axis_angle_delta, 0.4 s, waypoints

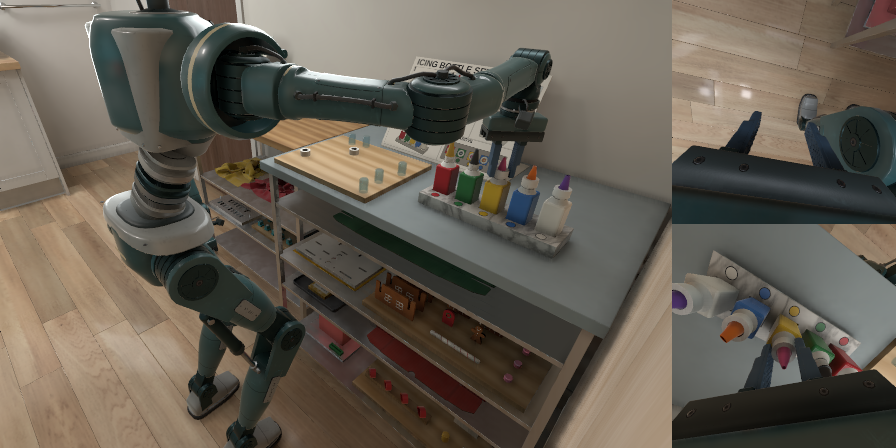R 475 -519 981, -1 0 -100, -68 74 0, 30. L 144 290 462, -1 0 -100, -1 -100 1, 61. Base. Camera -311 -790 1309, 61 59 -53, 70 -71 1

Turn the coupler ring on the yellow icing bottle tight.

right position: 0.0 0.1 0.0; rotation: 0.00 0.00 -1.00 18.8; gripper: 4.5
left position: 0.0 0.0 0.0
base: 0.0 0.0 0.0
